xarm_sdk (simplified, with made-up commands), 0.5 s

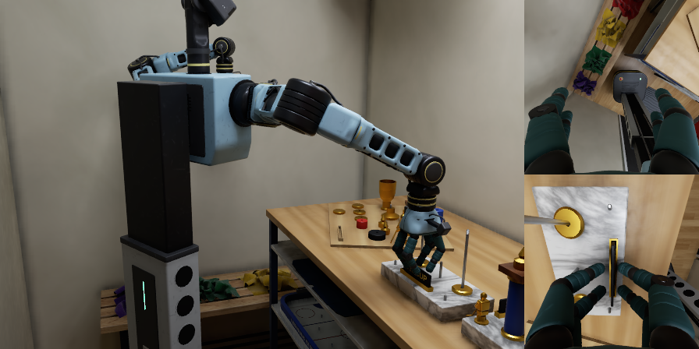R 151 -617 77, 2 -1 -100, -88 48 -2, 17, tips 18 -16 130, 19 16 131, -19 16 131, -19 -16 131. L 369 241 343, 0 0 -100, 0 -100 0, 112, tips 19 66 131, 19 -66 131, -19 -66 131, -19 66 131. Base. Camera -836 -1069 534, 71 67 -23, 68 -73 -1
right.set_servo_cartesian([151.2, -617.1, 77.3, -178.7, 0.3, -118.7])
right.set_gripper_position(126)
right.move_thumb(18.1, -16.4, 130.5)
right.move_index(18.6, 16.4, 130.8)
right.move_middle(-18.6, 16.3, 131.1)
right.move_ring(-18.6, -15.9, 130.8)
left.set_servo_cartesian([368.6, 240.5, 342.7, -179.9, 0.1, 0.1])
left.set_gripper_position(850)
left.move_thumb(18.6, 66.1, 131.0)
left.move_index(18.6, -66.1, 131.1)
left.move_middle(-18.6, -66.1, 131.1)
left.move_ring(-18.6, 66.1, 131.0)
base.move(0.0, 0.0, 0.0)

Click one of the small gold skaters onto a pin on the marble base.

right.set_servo_cartesian([191.9, -550.3, 183.2, -178.7, -1.6, -107.2])
right.set_gripper_position(128)
right.move_thumb(18.1, -16.4, 130.4)
right.move_index(18.6, 16.6, 130.7)
right.move_middle(-18.6, 16.1, 131.1)
right.move_ring(-18.6, -15.7, 130.8)
left.set_servo_cartesian([368.2, 240.7, 342.8, -180.0, 0.1, 0.1])
